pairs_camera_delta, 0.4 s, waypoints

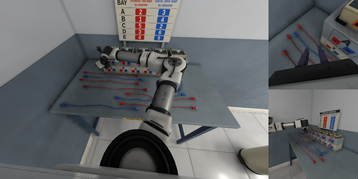R -257 -175 709, -48 14 87, 63 -64 45, 31. Base. Head 5 50. Camera 544, 0 -64 -76

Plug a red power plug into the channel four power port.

position x=-151 y=-11 z=+65 rotation rx=+0.5 ry=-10.7 rz=-14.1 grip=+1
